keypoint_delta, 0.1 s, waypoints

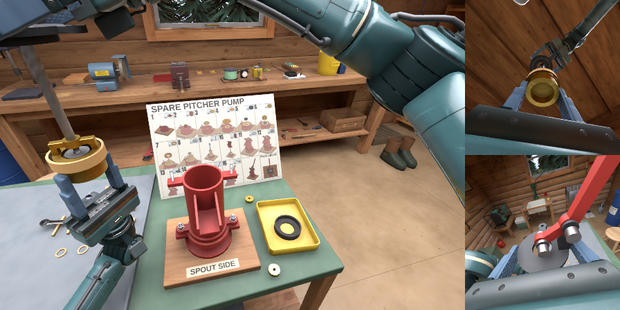R -228 18 255, -88 38 -28, -30 2 95, 92. L -228 206 261, 0 -100 0, 41 0 91, 58. Base. Head -11 34. Camera 508, 0 57 82, 100 0 0

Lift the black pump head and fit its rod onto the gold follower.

R501497499497501510502499492 L500499499459501498541500505 B500500500 E504497
